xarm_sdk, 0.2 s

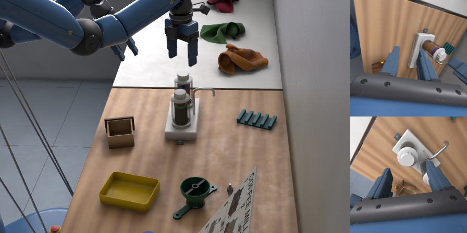R 589 55 1007, 0 0 -100, 63 -78 0, 71. L 429 143 993, 41 -8 -91, 89 -19 42, 38. Base. Camera 387 -1449 1831, 9 82 -57, 99 -14 -4
right.set_servo_cartesian([589.0, 55.0, 1006.6, -179.9, 0.2, 38.7])
right.set_gripper_position(642)
left.set_servo_cartesian([428.7, 143.0, 992.8, 155.2, -0.3, 77.9])
left.set_gripper_position(344)
base.move(0.0, 0.0, 0.0)

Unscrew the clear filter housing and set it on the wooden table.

right.set_servo_cartesian([588.4, 54.7, 1006.6, -180.0, -0.1, 38.9])
left.set_servo_cartesian([428.5, 137.3, 989.9, 155.6, -4.8, 66.7])
base.move(0.0, -0.1, 0.0)
